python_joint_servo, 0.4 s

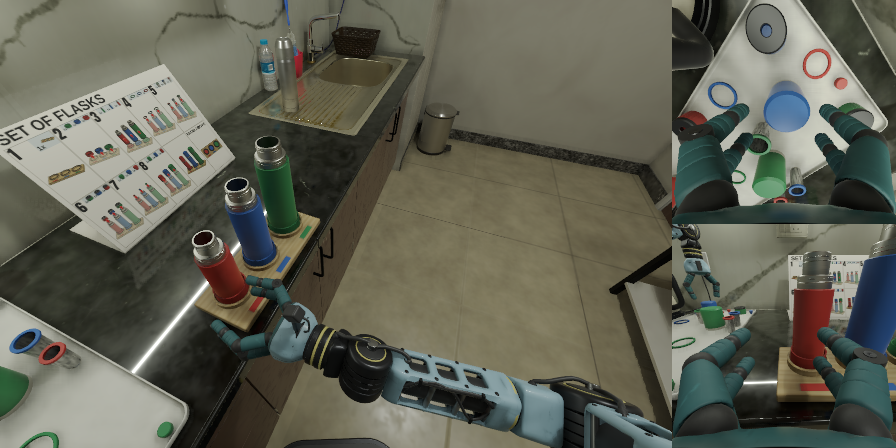R joints 20 28 -73 121 -33 -15 149, 339 153 937, 43 90 0, 90 -43 0, 69, tips 19 -42 131, 19 43 132, -19 42 131, -19 -43 132. L joints 101 116 -91 81 -96 98 -16, 209 692 955, 1 -1 -100, 94 33 0, 73, tips 19 45 131, 19 -44 131, -19 -44 131, -19 44 131. Torso joints 667. Base. Camera 130 1 1367, 68 -2 -74, -3 -100 0
right.servo_j([0.354, 0.494, -1.281, 2.104, -0.573, -0.268, 2.608])
right.gripper.move(0.069)
right.move_thumb(0.019, -0.042, 0.131)
right.move_index(0.019, 0.043, 0.132)
right.move_middle(-0.019, 0.042, 0.131)
right.move_ring(-0.019, -0.043, 0.132)
left.servo_j([1.764, 2.025, -1.585, 1.417, -1.669, 1.714, -0.277])
left.gripper.move(0.073)
left.move_thumb(0.019, 0.045, 0.131)
left.move_index(0.019, -0.044, 0.131)
left.move_middle(-0.019, -0.044, 0.131)
left.move_ring(-0.019, 0.044, 0.131)
torso.move(0.667)
base.move(0.000, 0.000, 0.000)

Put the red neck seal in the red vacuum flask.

right.servo_j([0.350, 0.494, -1.279, 2.102, -0.577, -0.263, 2.608])
right.move_middle(-0.019, 0.043, 0.132)
left.servo_j([1.773, 2.032, -1.603, 1.412, -1.683, 1.697, -0.288])
left.move_thumb(0.019, 0.044, 0.131)
left.move_index(0.019, -0.045, 0.131)
left.move_ring(-0.019, 0.045, 0.131)
torso.move(0.668)
